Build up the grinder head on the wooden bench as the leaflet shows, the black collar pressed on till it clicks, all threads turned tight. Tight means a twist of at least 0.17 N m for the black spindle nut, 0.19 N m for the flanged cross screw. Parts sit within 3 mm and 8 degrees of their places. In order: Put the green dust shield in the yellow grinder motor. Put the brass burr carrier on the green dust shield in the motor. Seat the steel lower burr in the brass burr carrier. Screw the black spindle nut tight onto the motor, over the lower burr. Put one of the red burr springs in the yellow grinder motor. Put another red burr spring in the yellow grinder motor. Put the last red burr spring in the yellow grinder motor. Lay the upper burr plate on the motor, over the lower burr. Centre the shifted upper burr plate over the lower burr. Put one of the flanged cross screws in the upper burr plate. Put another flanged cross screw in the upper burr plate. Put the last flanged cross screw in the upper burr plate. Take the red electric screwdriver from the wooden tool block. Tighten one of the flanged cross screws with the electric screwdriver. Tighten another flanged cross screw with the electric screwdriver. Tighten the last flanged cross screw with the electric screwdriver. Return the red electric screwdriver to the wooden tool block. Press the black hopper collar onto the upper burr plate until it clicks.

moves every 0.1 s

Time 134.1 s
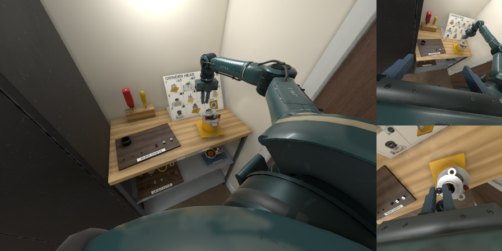C541 R521598405500600501598500518015e565540344 L423499257512561579598480500110e378523181 E462542

R450502469499502500500
R451505469499502500500
R452508469
R452511469500502501500e479500504
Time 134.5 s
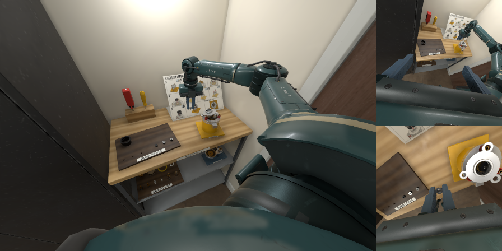C541 R501599392500600500599500516015e559540346 L423499256512561579598480500110e378523181 E462542

R452513470
R453514470500502500500
R454518470
R454520471500501500500
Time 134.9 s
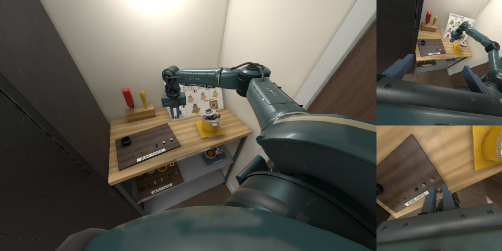C541 R481606380500600500599500513015e548542347 L423500256512561579598480500110e378523181 E462542

R456524472500502501500
R458528474500502501500
R462534476500502500500
R466538479
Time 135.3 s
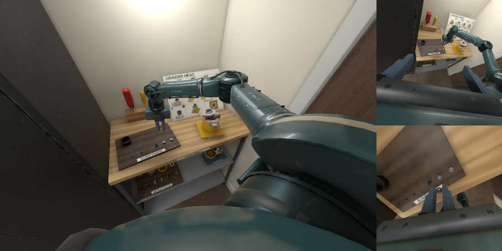C541 R463617369500600500599500511015e534548347 L423500256512561579598480500110e378523181 E462542

R475538484
R484536489500501501500
R493528495
R497520498
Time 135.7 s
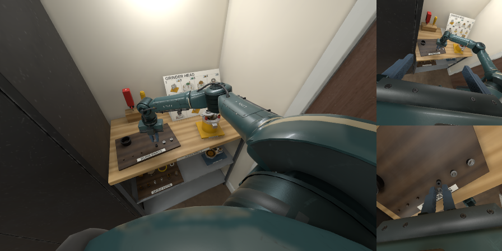C541 R456632364500600500600500509015e525555345 L423500256512561579598480500110e378523181 E462542

R499510500
hold
hold
hold
R500501500
